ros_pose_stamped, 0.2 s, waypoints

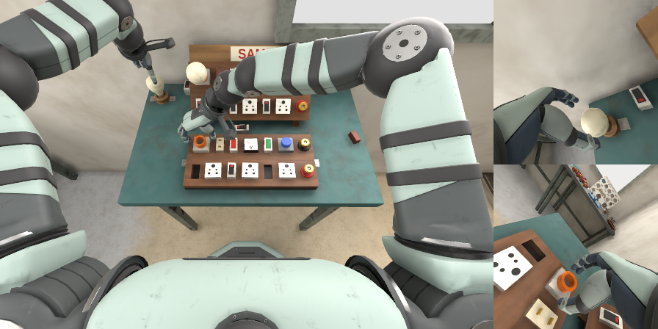R 451 131 69, 1 0 -100, 0 100 0, 53, tips 9 7 104, 20 71 105, 6 74 105, -8 34 51. L 665 297 118, 0 0 -100, -87 -49 0, 70, tips 12 2 105, 20 -80 106, 5 -80 105, -8 -34 55. Base. Head 0 63. Camera 119 1 570, 45 0 -89, 0 -100 0
right_pose: {position: {x: 0.4511, y: 0.1314, z: 0.0689}, orientation: {x: -0.002, y: 1.000, z: 0.000, w: 0.004}}
right_gripper: {position: 0.0532}
right_thumb: {thumb_x: 0.0085, thumb_y: 0.0068, thumb_z: 0.1039}
right_index: {index_x: 0.0197, index_y: 0.0715, index_z: 0.1053}
right_middle: {middle_x: 0.0060, middle_y: 0.0736, middle_z: 0.1049}
right_ring: {ring_x: -0.0081, ring_y: 0.0342, ring_z: 0.0508}
left_pose: {position: {x: 0.6647, y: 0.2971, z: 0.1180}, orientation: {x: -0.864, y: 0.504, z: 0.001, w: 0.002}}
left_gripper: {position: 0.0695}
left_thumb: {thumb_x: 0.0123, thumb_y: 0.0017, thumb_z: 0.1048}
left_index: {index_x: 0.0200, index_y: -0.0805, index_z: 0.1057}
left_middle: {middle_x: 0.0053, middle_y: -0.0804, middle_z: 0.1054}
left_ring: {ring_x: -0.0084, ring_y: -0.0338, ring_z: 0.0553}
base: {forward: 0.0000, left: 0.0000, turn_left: 0.000}
head: {pan: -0.001, tilt: 1.100}

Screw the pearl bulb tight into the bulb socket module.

right_pose: {position: {x: 0.4515, y: 0.1315, z: 0.0802}, orientation: {x: -0.002, y: 1.000, z: 0.000, w: 0.003}}
right_gripper: {position: 0.0507}
right_thumb: {thumb_x: 0.0121, thumb_y: 0.0077, thumb_z: 0.1041}
right_index: {index_x: 0.0199, index_y: 0.0698, index_z: 0.1053}
right_middle: {middle_x: 0.0054, middle_y: 0.0714, middle_z: 0.1049}
right_ring: {ring_x: -0.0081, ring_y: 0.0339, ring_z: 0.0542}
left_pose: {position: {x: 0.6649, y: 0.2971, z: 0.1173}, orientation: {x: -0.863, y: 0.504, z: 0.001, w: 0.002}}
left_gripper: {position: 0.0694}
left_thumb: {thumb_x: 0.0124, thumb_y: 0.0010, thumb_z: 0.1048}
left_index: {index_x: 0.0199, index_y: -0.0799, index_z: 0.1056}
left_middle: {middle_x: 0.0054, middle_y: -0.0800, middle_z: 0.1053}
left_ring: {ring_x: -0.0086, ring_y: -0.0338, ring_z: 0.0550}
base: {forward: -0.0001, left: -0.0001, turn_left: 0.000}
